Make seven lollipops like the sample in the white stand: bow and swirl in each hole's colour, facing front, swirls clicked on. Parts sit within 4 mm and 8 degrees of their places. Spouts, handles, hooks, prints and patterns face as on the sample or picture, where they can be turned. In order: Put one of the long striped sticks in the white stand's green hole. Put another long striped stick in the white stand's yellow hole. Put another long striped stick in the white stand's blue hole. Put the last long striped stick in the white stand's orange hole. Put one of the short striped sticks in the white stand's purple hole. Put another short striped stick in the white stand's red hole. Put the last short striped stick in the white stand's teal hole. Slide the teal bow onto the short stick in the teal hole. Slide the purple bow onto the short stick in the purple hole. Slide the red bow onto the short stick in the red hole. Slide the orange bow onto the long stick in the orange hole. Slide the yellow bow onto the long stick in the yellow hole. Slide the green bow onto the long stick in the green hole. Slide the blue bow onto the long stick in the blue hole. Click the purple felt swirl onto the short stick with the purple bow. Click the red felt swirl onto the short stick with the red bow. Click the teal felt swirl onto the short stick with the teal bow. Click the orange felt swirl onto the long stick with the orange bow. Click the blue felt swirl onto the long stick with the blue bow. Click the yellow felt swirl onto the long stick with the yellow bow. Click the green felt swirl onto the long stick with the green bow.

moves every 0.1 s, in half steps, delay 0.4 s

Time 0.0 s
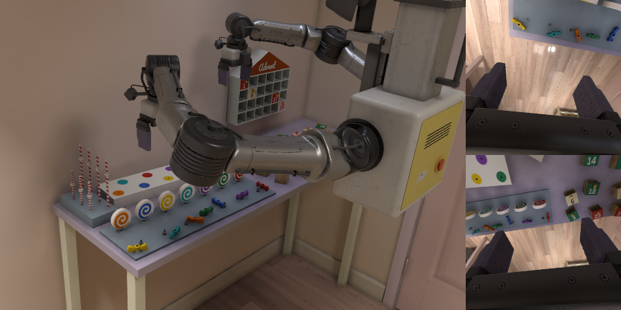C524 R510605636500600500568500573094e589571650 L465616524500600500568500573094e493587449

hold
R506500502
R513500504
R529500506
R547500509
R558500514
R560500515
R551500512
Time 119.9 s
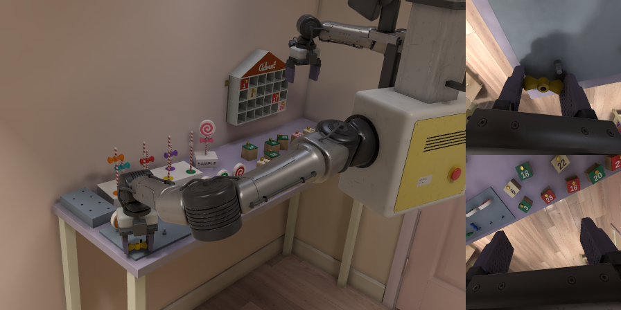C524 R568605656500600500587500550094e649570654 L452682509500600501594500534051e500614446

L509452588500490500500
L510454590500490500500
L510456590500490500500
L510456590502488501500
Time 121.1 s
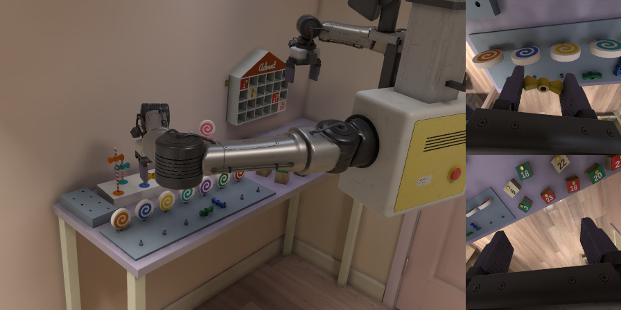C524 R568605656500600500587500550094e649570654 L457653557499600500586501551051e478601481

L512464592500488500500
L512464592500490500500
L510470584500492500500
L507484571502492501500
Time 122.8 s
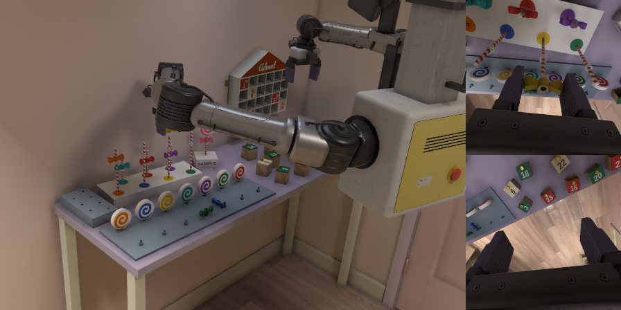C524 R568605656500600500587500550094e649570654 L461640601499600500576500565051e475591520

L500536500e499504502
L500542500e499508504
L500534500
L500522500
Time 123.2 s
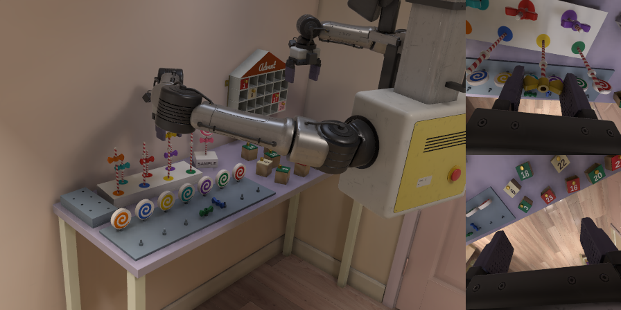C524 R568605656500600500587500550094e649570654 L461645601499600500576500565051e475593521

L500510500
hold
hold
L500500500500500500513
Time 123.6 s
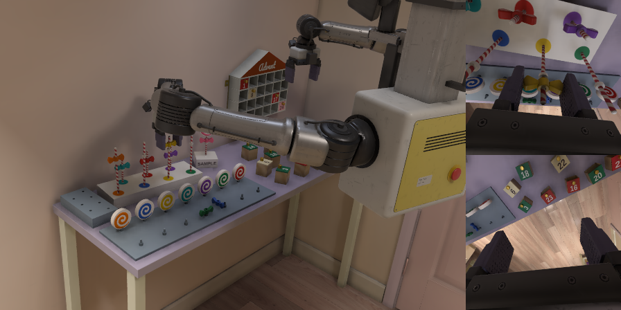C524 R568605656500600500587500550094e649570654 L461652601499600500576500565051e475594521

hold
hold
hold
hold
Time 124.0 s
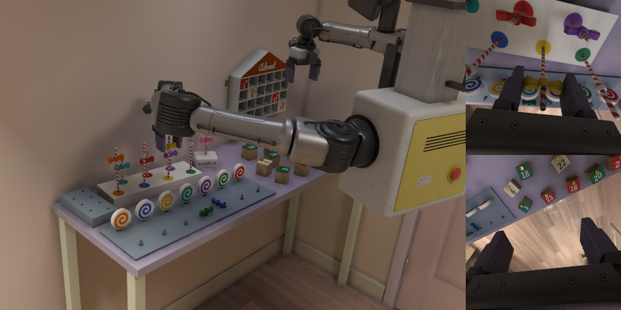C524 R568605656500600500587500550094e649570654 L461653601499600500576500565051e475594521

hold
L500494500
L500480500
L500464500
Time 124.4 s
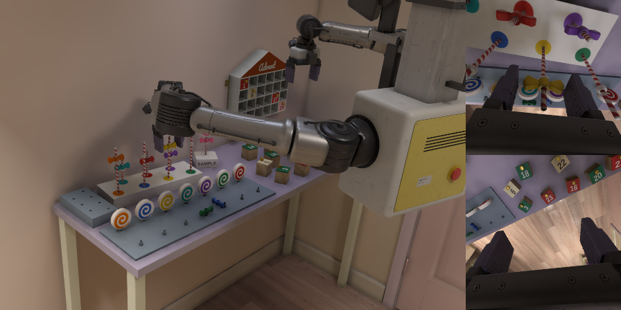C524 R568605656500600500587500550094e649570654 L461653601499600500576500565064e475594521

L500450500
L500446500
L500454500
L510474488
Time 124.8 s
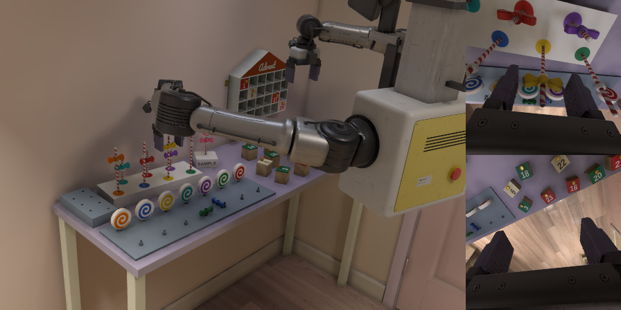C524 R568605656500600500587500550094e649570654 L461650601499600500576500565064e475593521

L526500466500498500500e497498460
L540524445500496500500e495506445
L549540435500496500500e495516436
L552548431498496499500e496524431
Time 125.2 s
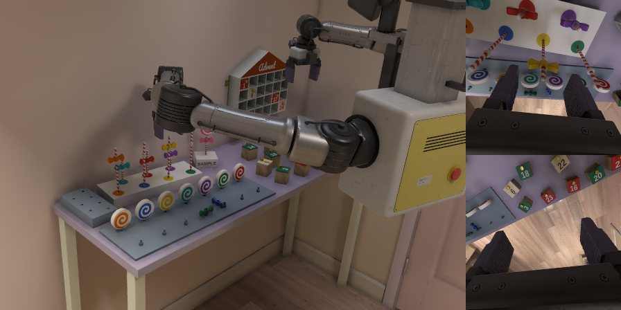C524 R568605656500600500587500550094e649570654 L461640601499600501576500565064e475590519

L552552433501496498500e499524435
L550554433501496498500
L548556432498496499500
L549556435498496499500
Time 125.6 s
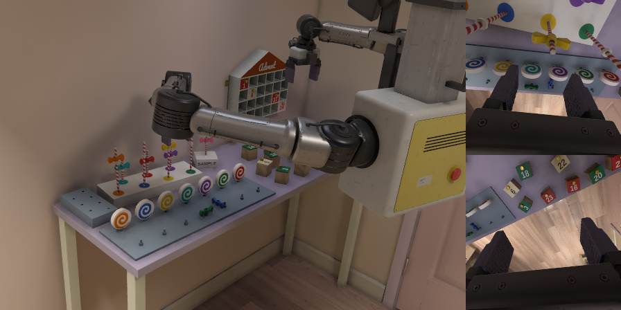C524 R568605656500600500587500550094e649570654 L470646589499600501574500567064e475593506

L549556437501496498500
L546556438501496498500
L544556439
L537552450498498499500
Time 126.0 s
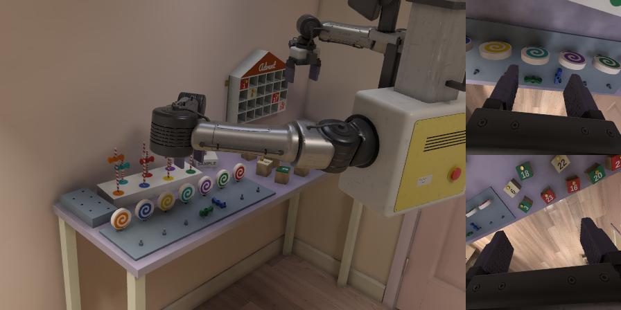C524 R568605656500600500587500550094e649570654 L481657574499600500572501569064e476599493

L526544466500498500500
L513530483500498500500
L504516493
L500506500
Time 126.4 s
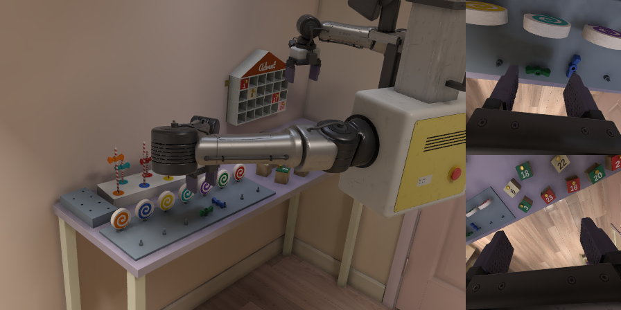C524 R568605656500600500587500550094e649570654 L492670561500600500570500571064e478604483

L500502500
hold
hold
hold
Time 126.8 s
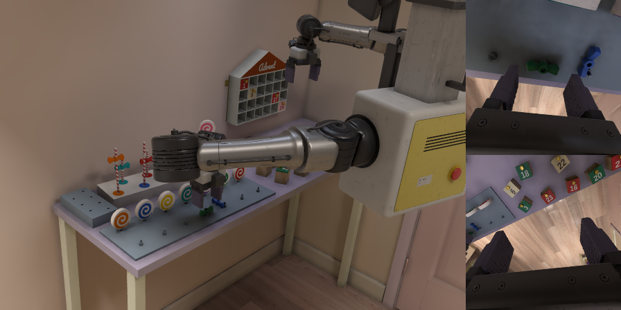C524 R568605656500600500587500550094e649570654 L494675558500600500569500572064e478605481

L499508502
L498518499
L498532499
L500540500
L500534500
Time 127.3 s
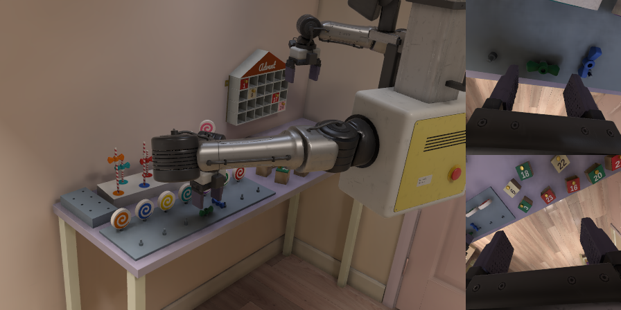C524 R568605656500600500587500550094e649570654 L494676558500600500569500572064e478605482

L500522500
L500510500
hold
L500500500
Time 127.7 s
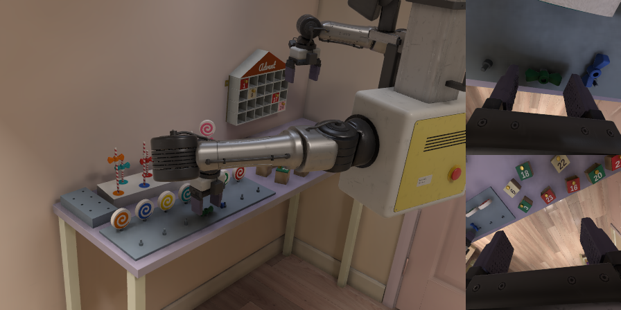C524 R568605656500600500587500550094e649570654 L494683558500600500569500572064e478607484

L500500500500500500484
hold
hold
hold
hold
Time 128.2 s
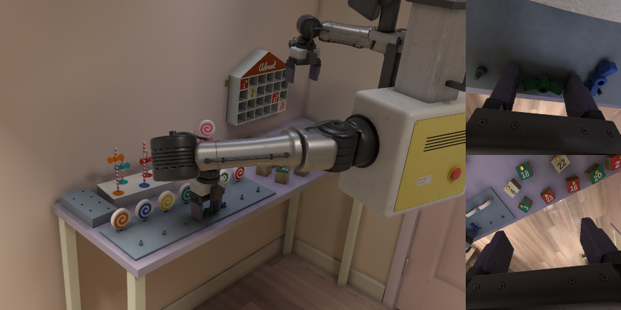C524 R568605656500600500587500550094e649570654 L494685558500600500569500572064e477607484

hold
L500496500500500500496
L500490500
L500480500
L500466500
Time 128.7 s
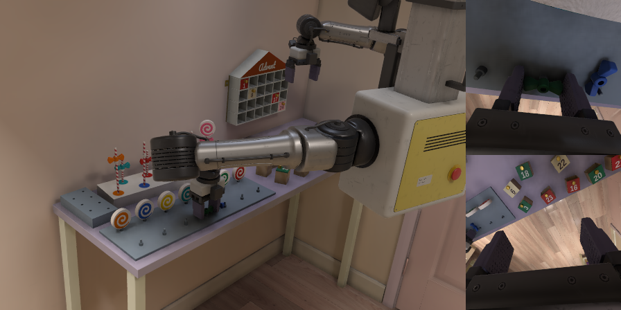C524 R568605656500600500587500550094e649570654 L494685558500600500569500572051e477607484

L497454512
Re500502500 L491448531e495480517
L486442552500502500500e490472537
L481436569502504499500
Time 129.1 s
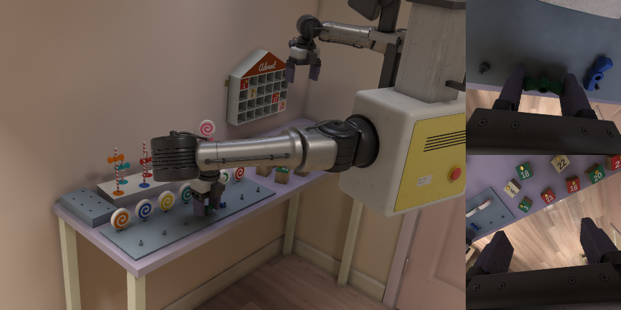C524 R568605656500600500587500550094e649570654 L494680558500600500569500572051e478606483

L478436579502504499500
L477436583500504500500
L477436583500504500500
L477438583502504501500
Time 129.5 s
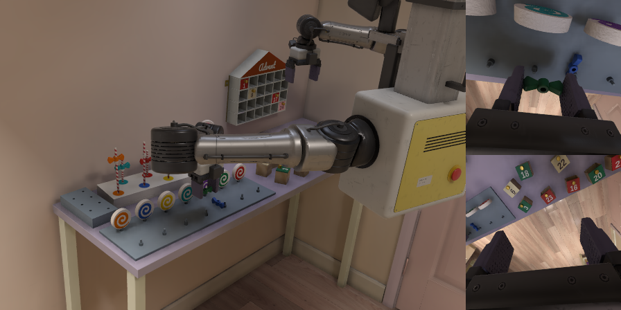C524 R568605656500600500587500550094e649570654 L491668568500600501570499571051e476602490

L477440583502504501500e502464569
L477440585502504501500
L477442585502504501500
L477444585502504501500
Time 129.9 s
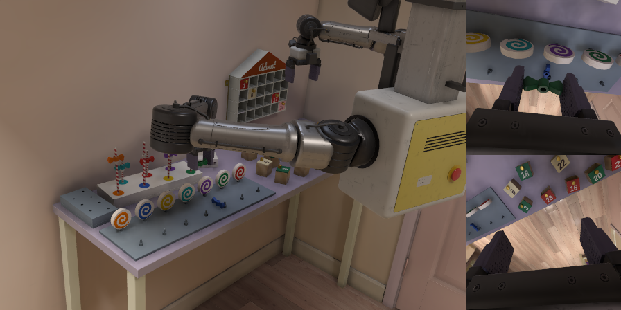C524 R568605656500600500587500550094e649570654 L486654586501600501573499569051e474596505

L478454579502504501500
L482472566
L488490542502502501500
L495506519e505494518
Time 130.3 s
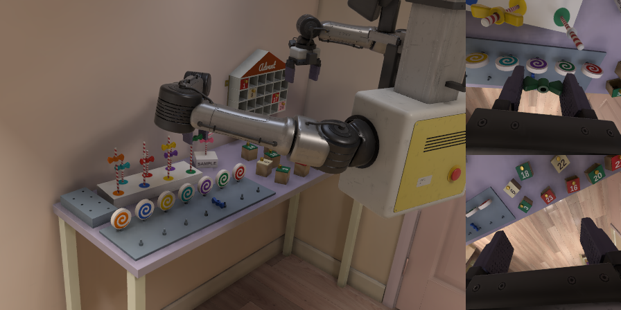C524 R568605656500600500587500550094e649570654 L480641604501600502575498567051e476589522

L499510504e501498504
L501506498e499502502
L501504498
hold
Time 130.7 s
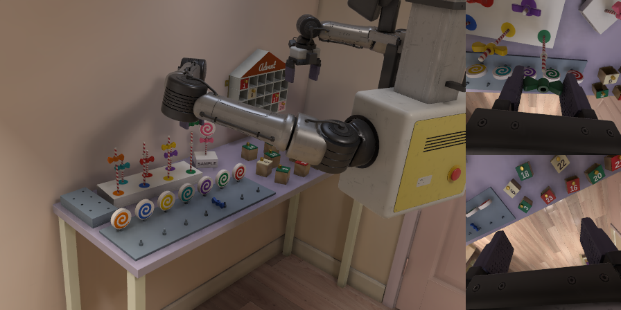C524 R568605656500600500587500550094e649570654 L477638614501600503576497565051e478587531

hold
hold
L499510502
L498520501
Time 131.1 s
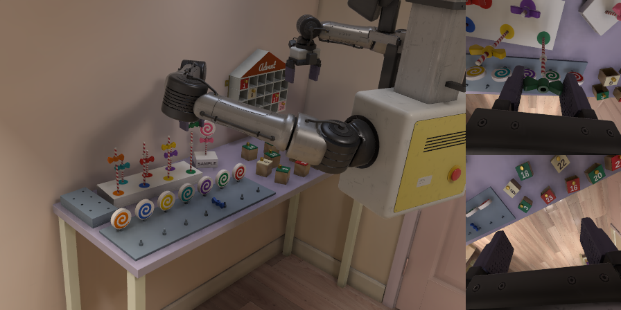C524 R568605656500600500587500550094e649570654 L478639614501600503576497565051e478588531

L499520502
L500516500
L500520500
L500526500
L501536502
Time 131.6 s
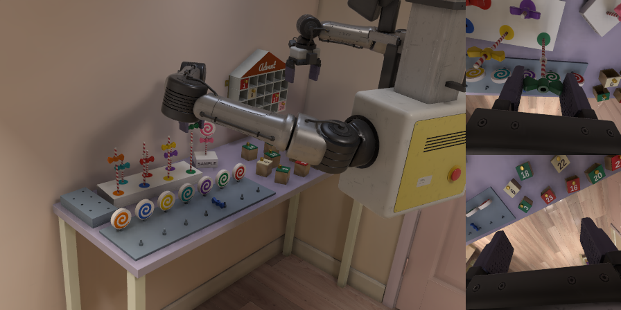C524 R568605656500600500587500550094e649570654 L477642614501600503576497565051e478589531

L501542502
L499534502
L500522500
L500510500
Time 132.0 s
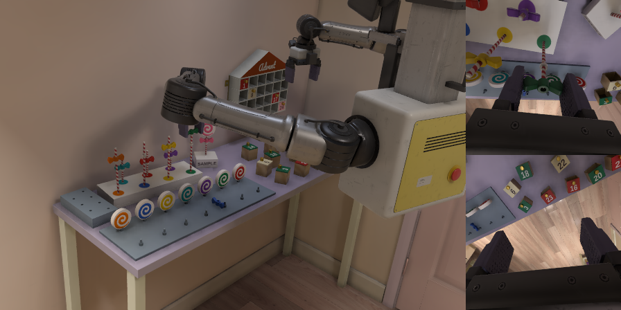C524 R568605656500600500587500550094e649570654 L477646615501600503576497565051e477592532

hold
hold
L500500500500500500513
hold
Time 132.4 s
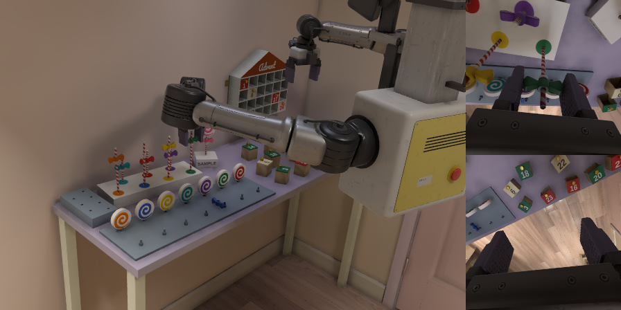C524 R568605656500600500587500550094e649570654 L478653615501600503576497565051e477594533

hold
hold
hold
hold
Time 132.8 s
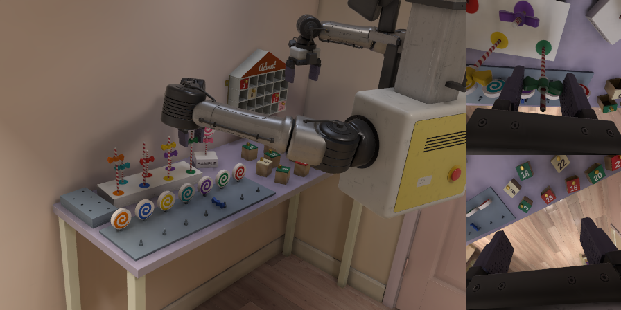C524 R568605656500600500587500550094e649570654 L478653615501600503576497565051e477594533

L500498500
L498486499e501488496
L498472499e501484496
L500456500e502480494
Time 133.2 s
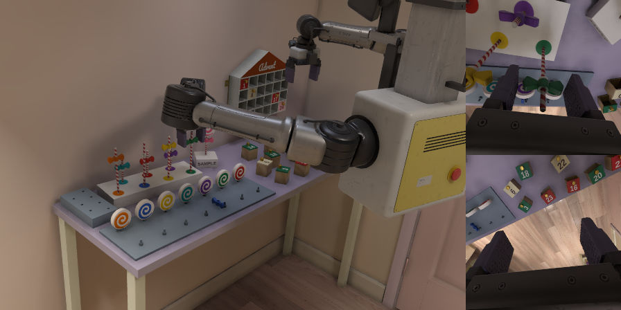C524 R568605656500600500587500550094e649570654 L478653615501600503576497565064e477594533

L501448498e502480494
L501450498e502478492
L502460494500500500463
L513474477
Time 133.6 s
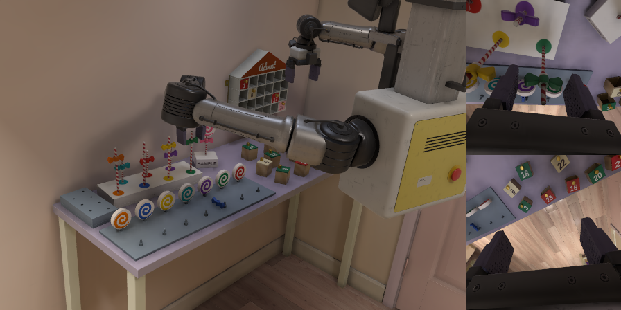C524 R568605656500600500587500550094e649570654 L477649615501600503576497565064e477591532

L524488457498498499500
L534514439
L540536430498498499500
L541550428498496499500e490516439
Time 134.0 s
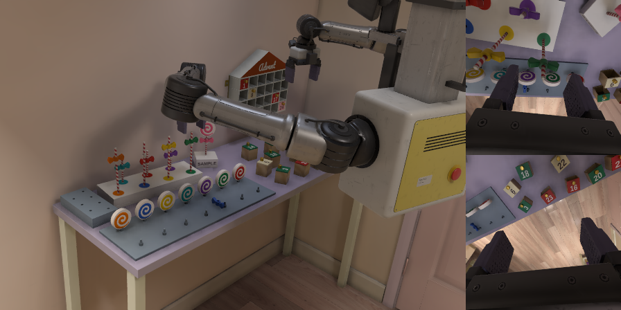C524 R568605656500600500587500550094e649570654 L478639614501600504576497565064e477588529

L540554432
L539558434498498499500
L539560434
L536564437498498501500
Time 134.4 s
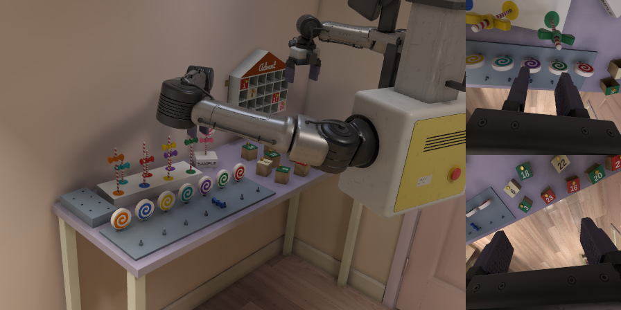C524 R568605656500600500587500550094e649570654 L486643600501600502575498566028e475590517

L532568443
L528572452498498499500
L523572463e498520483
L513560477
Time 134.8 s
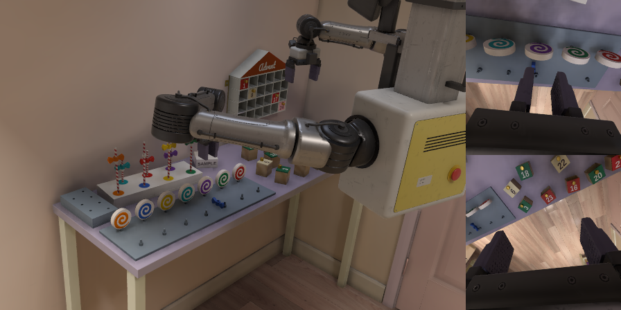C524 R568605656500600500587500550094e649570654 L494656586500600502574499568027e474596506

L505546489500498500500
L501528496
L500512500
L499504502
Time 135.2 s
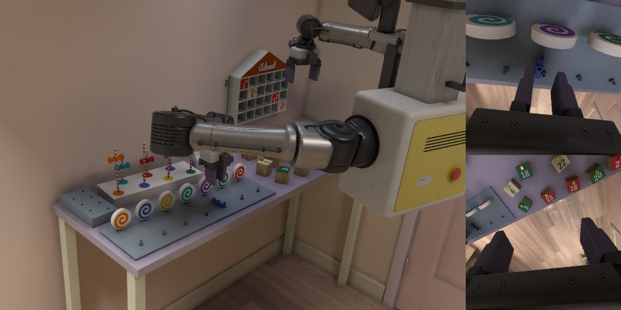C524 R568605656500600500587500550094e649570654 L500672576500600501573500569027e474601503

hold
L500500500
hold
hold
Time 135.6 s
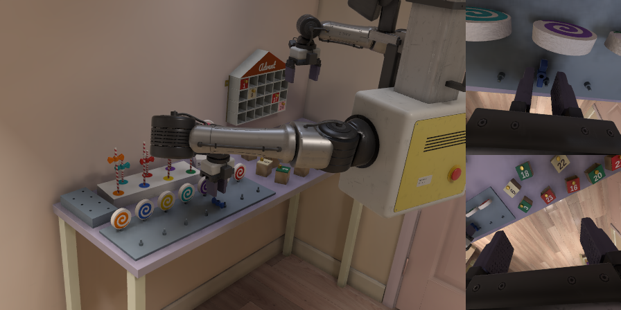C524 R568605656500600500587500550094e649570654 L501677576500600500572500569027e474603503

L501508498
L501516498
L501530498
L500538500
L500534500
L500522500
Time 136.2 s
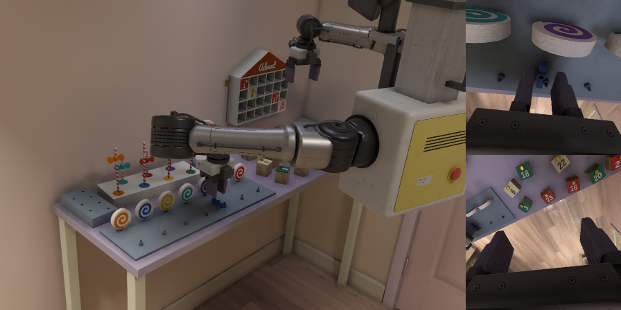C524 R568605656500600500587500550094e649570654 L501678575500600501572500569027e474603504

L500510500
hold
L500500500
L500500500500500500484
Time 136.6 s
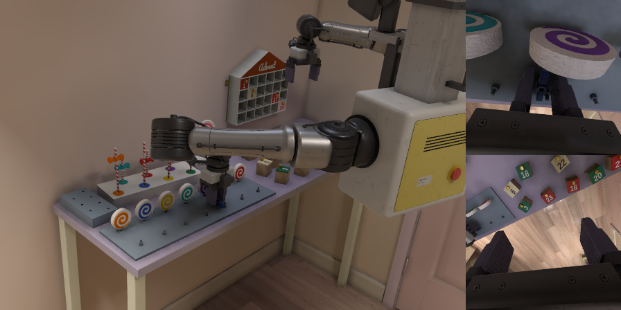C524 R568605656500600500587500550094e649570654 L501685575500600500572500569027e474606505

hold
hold
hold
hold
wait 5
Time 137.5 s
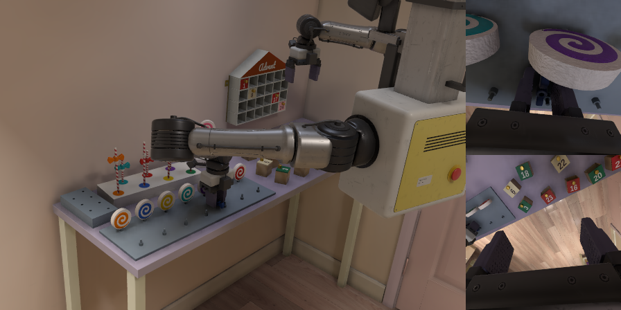C524 R568605656500600500587500550094e649570654 L501686575500600500572500569023e474606506

L500498500500500500496
L500494500
L500486500
L500472500
Re498500499 L498460499500502500500e500480492
L498446499498512499500
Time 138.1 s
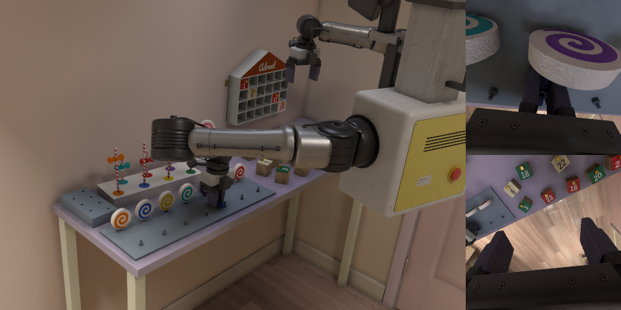C524 R568605656500600500587500550094e649570654 L501686575500600500572500569014e474606505

L496434501498524499500
L489424503500532500500
L482420505500534500500
L476420506500536500500
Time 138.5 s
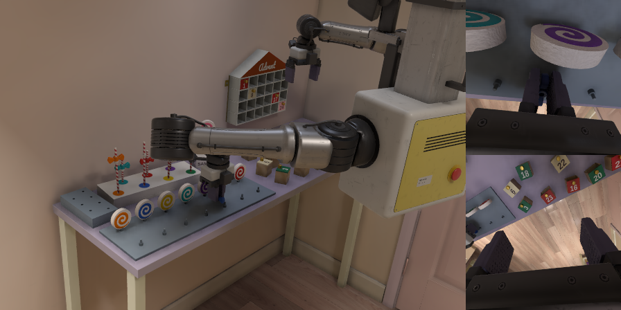C524 R568605656500600500587500550094e649570654 L501679575500600501573500568014e474602503

L471424508500538500500
L464430509500538500500
L458434511500538500500e503478497
L451438513500538500500e502478499
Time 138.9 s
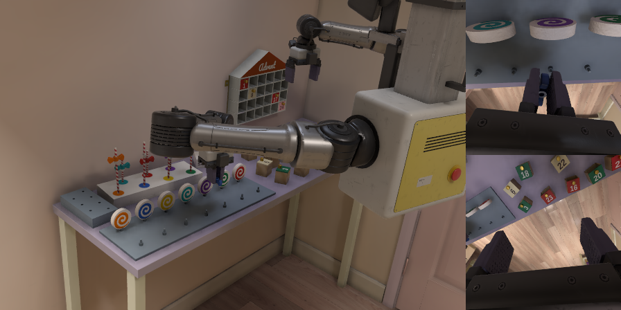C524 R568605656500600500587500550094e649570654 L498662576500600500587500549014e475598499

L446442514499538502500e501482502
L442448515499538502500e501484504
L437450516500538500500
L433454517500536500500
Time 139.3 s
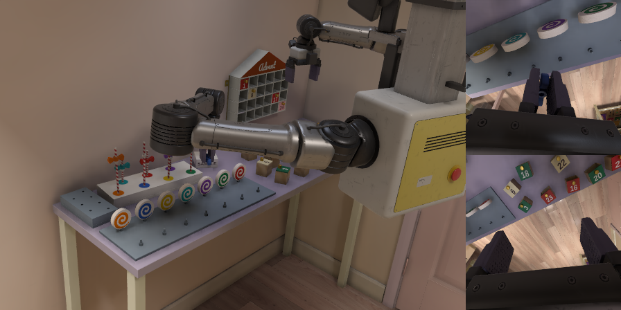C524 R568605656500600500587500550094e649570654 L489646578501600500598499522014e475594497

L431458518501536502500
L433464519501538502500
L433468517500538500500
L437476516500538500500
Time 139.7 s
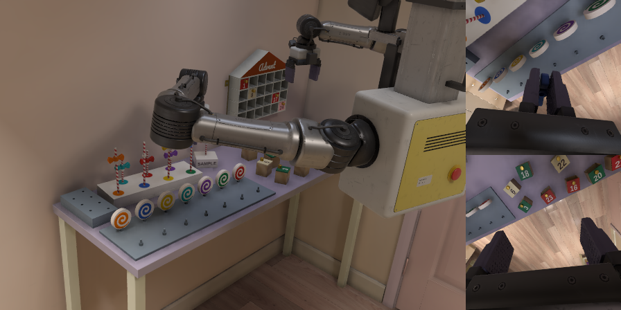C524 R568605656500600500587500550094e649570654 L476635581501600500600499493014e476590500

L442486515499538502500
L446498514499538502500
L451508511501538502500
L460522510502538501500e499502518
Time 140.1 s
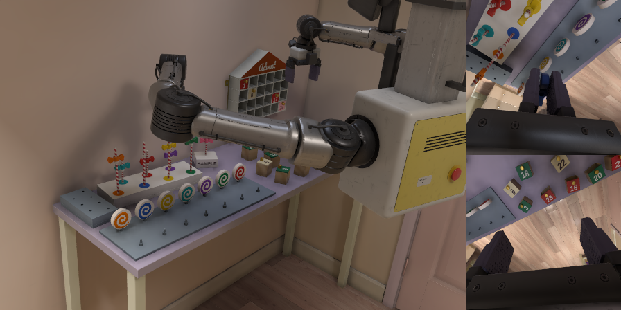C524 R568605656500600500587500550094e649570654 L461627584501600500594499466014e475588505

L469536508500536500500e500504516
L479546507500532500500
L489548503499524502500
L496536501501514502500
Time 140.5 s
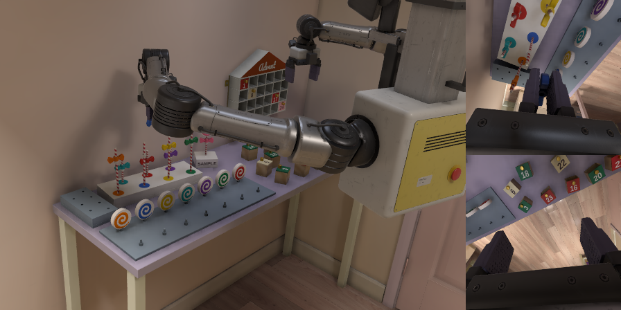C524 R568605656500600500587500550094e649570654 L450627587500600501580500440014e475589510

L500520500
L500510500
hold
hold
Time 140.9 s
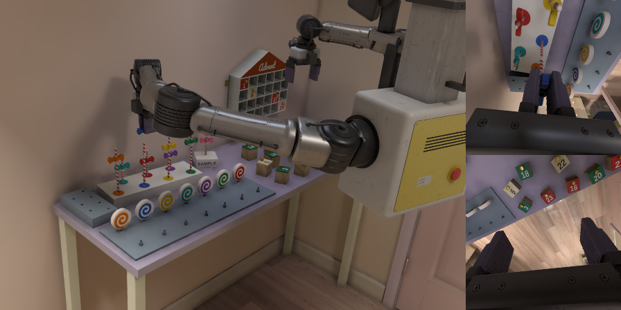C524 R568605656500600500587500550094e649570654 L446637588500600500566500425014e475591511

L500500500
hold
hold
L500508500
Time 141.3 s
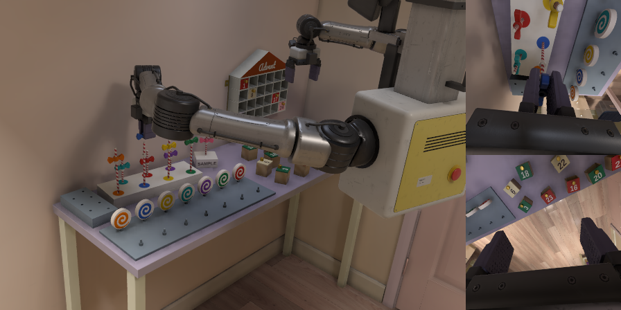C524 R568605656500600500587500550094e649570654 L446639588500600501565501424014e475592511

L501518498
L501520498
L500516500
L500520500
L500526500
L500536500499500498500
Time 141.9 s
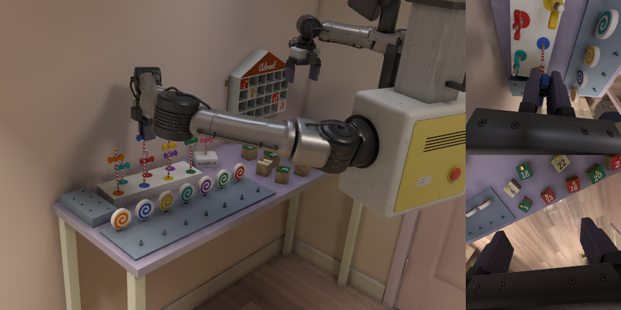C524 R568605656500600500587500550094e649570654 L446641588500600501565501424014e475593511

L500542500499500496500
L502534501
L500520500
L500510500
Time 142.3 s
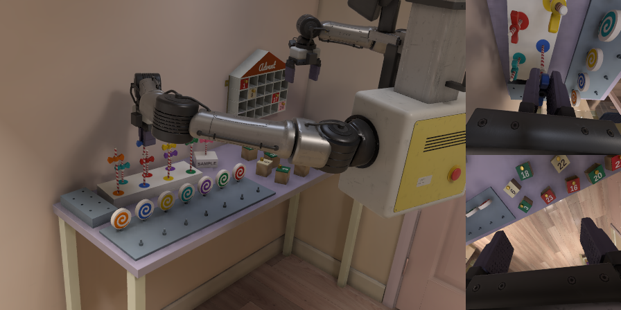C524 R568605656500600500587500550094e649570654 L446646588500600501565501424014e474595511

hold
L500500500
hold
hold
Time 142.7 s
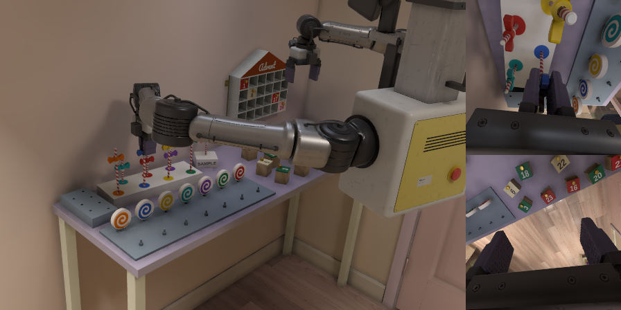C524 R568605656500600500587500550094e649570654 L446653588502600500565499424014e474597512

L500500500500500500514
hold
hold
hold
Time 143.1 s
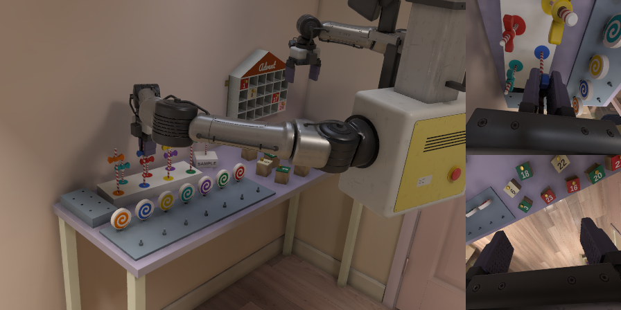C524 R568605656500600500587500550094e649570654 L446653588502600500565499424014e474597512

hold
hold
L500498500
L500486500e502486501
